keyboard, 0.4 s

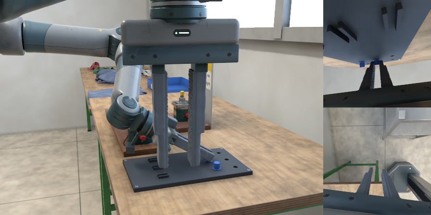R 19 156 366, 0 100 1, -99 0 -11, 28. L 122 335 789, 86 50 10, -12 0 99, 14. Base. Camera 368, 0 25 97, 100 1 0

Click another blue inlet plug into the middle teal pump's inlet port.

L> r13 w1 q1 x14
